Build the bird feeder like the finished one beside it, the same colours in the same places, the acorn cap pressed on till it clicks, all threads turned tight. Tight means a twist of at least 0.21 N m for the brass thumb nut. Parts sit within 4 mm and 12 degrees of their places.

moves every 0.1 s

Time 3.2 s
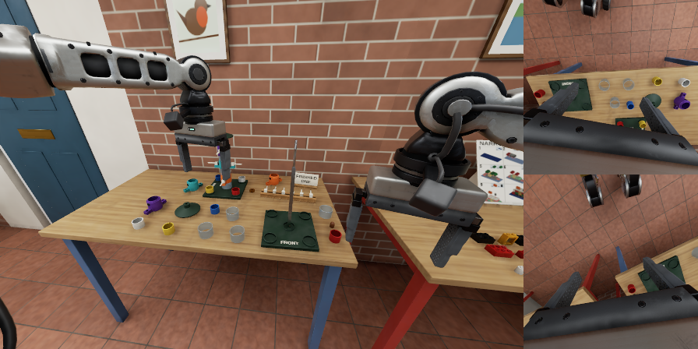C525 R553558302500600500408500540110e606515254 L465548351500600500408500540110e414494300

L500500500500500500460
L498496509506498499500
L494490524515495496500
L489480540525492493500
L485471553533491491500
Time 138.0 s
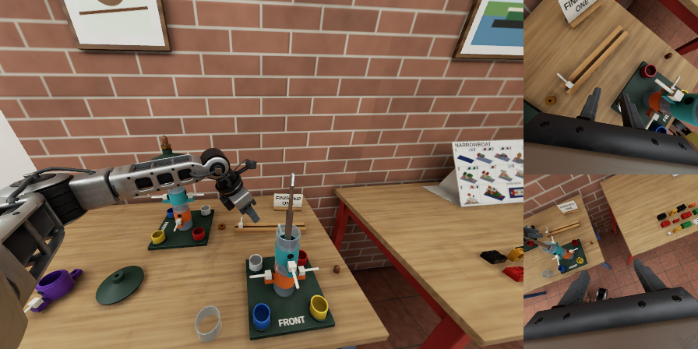C525 R592518272503582557600500495078e623517194 L493589361534591523559499419035e409542314

L477531540486454515500
L477530537484454513500
L479528533483457510500
L482526530483461507500
L487522524485467504500
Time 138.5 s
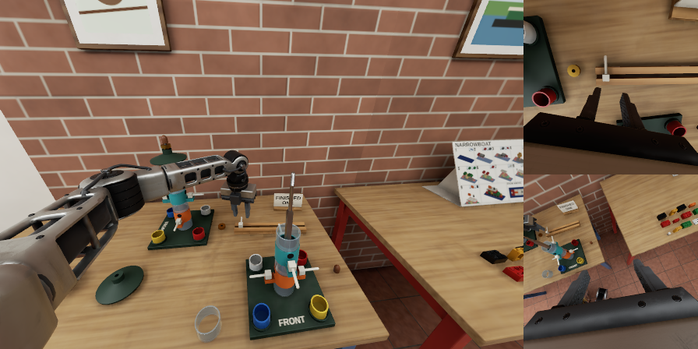C525 R592518272503582557600500495078e623517194 L482604380502600507599500485035e429545323

L492515516490477502500
L496509508494487501500
L498504503498494500500
hold
hold
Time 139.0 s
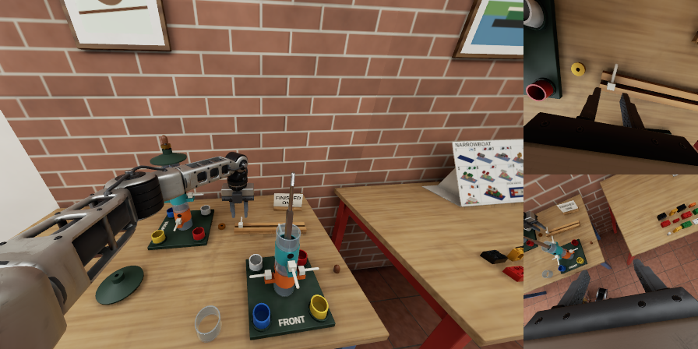C525 R592518272503582557600500495078e623517194 L480607383500600500600500502035e438547325

hold
L501511501500501500500
L501522501
L501527500
L500524500
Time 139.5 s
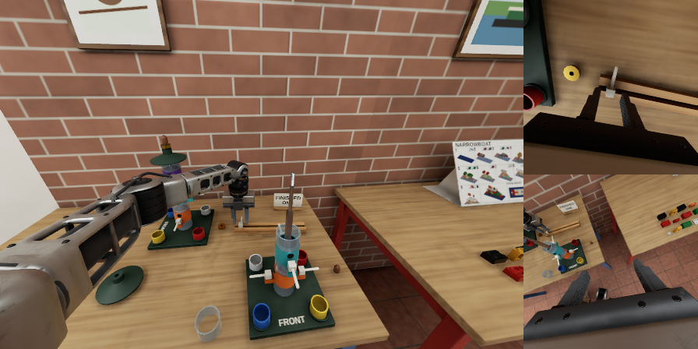C525 R592518272503582557600500495078e623517194 L480616383500600500600500501035e440550325

L500516500500500500500
L500507500500500500473
hold
L500500500
hold
L500499500
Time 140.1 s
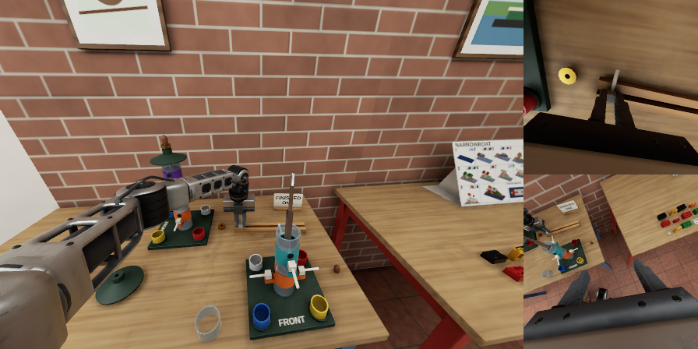C525 R592518272503582557600500495078e623517194 L480619383500600500600500502015e441552324

L500491500
L499480500
L497466496
L493458490
L485460478
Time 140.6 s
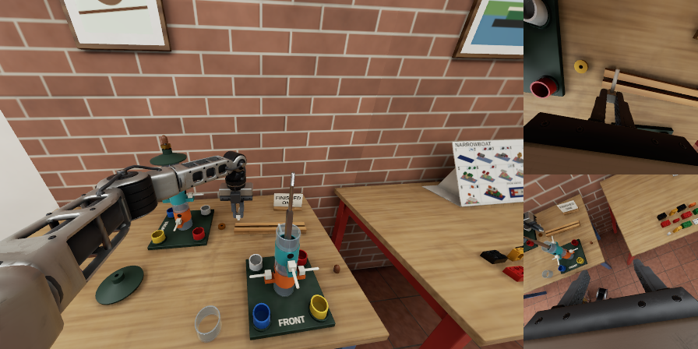C525 R592518272503582557600500495078e623517194 L478603380500600500600500501015e435546324

L476469466499501500500
L469476457
L465480452499501500500
L461483450499501500500
L459484451499501500500
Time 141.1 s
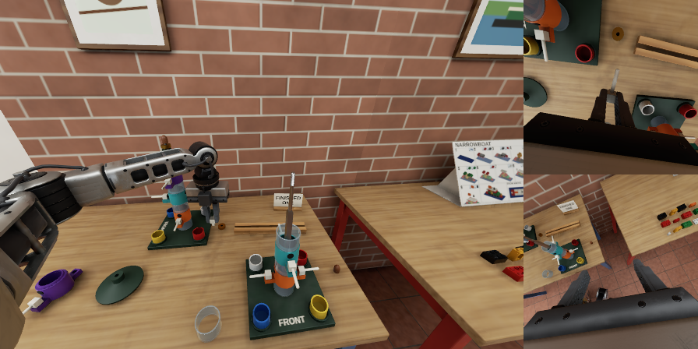C525 R592518272503582557600500495078e623517194 L460591357500600501600500500015e407541312

L458485452499501500500
L456486453499502500500
L454487455
L451488458498502500500
L448490462
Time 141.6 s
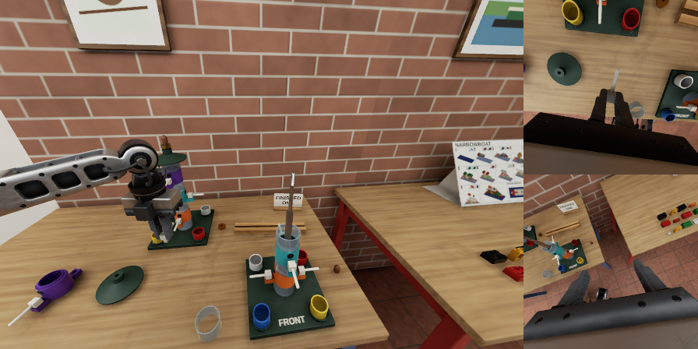C525 R592518272503582557600500495078e623517194 L435584333500600500600500497015e385537287

L445492466499502500500e475498440
L442495472e481503440
L440499478500502500500
L437502484
L436504490500502501500
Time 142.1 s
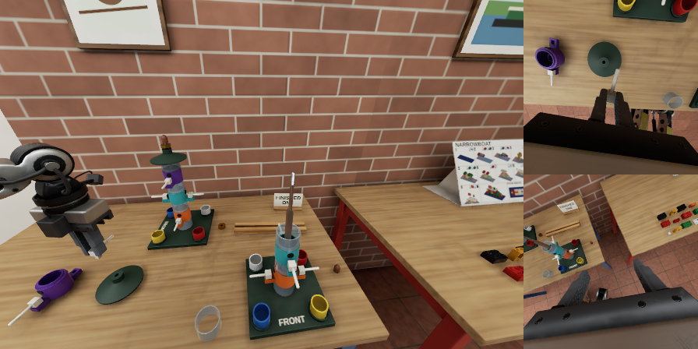C525 R592518272503582557600500495078e623517194 L403582321501600500600499494015e376536256

L435507497e499501476
L436510502
L437514506500501500500
L440518508500502501500
L449527508e499504509
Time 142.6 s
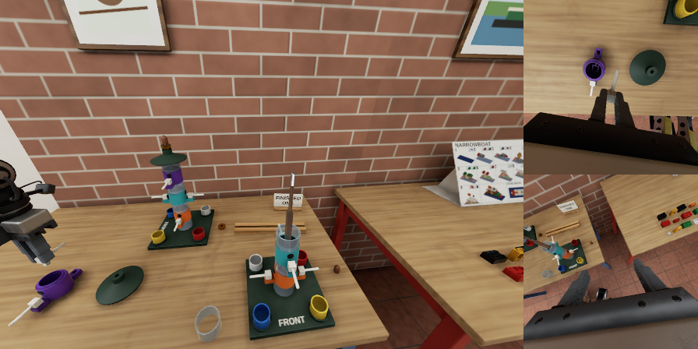C525 R592518272503582557600500495078e623517194 L370590322501600499600499492015e376536250

L461533506
L476531503
L489523500
L497513500
hold
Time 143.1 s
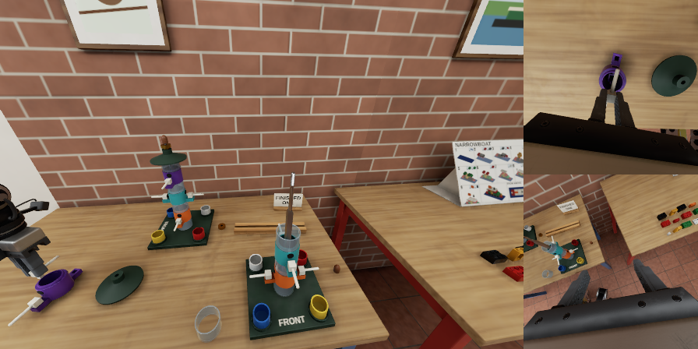C525 R592518272503582557600500495078e623517194 L361602323500600500600500491015e376538253

hold
hold
hold
L501500510
L502501520
L503503529
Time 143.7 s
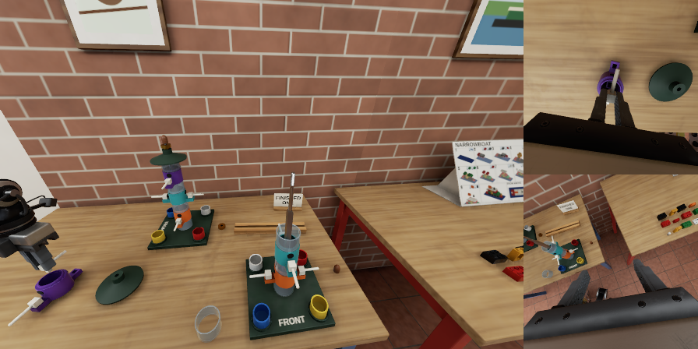C525 R592518272503582557600500495078e623517194 L361603328500600499600500491015e376538257

L503506531500500499500
L503515523
L501525511
L500530503
L500528500
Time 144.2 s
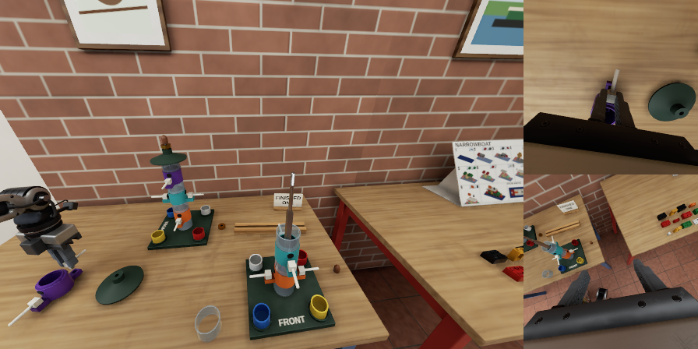C525 R592518272503582557600500495078e623517194 L362614336501600499600499491015e378538269

L500521500e502503505
L500514500e502504504
L500507500e501503500
hold
hold
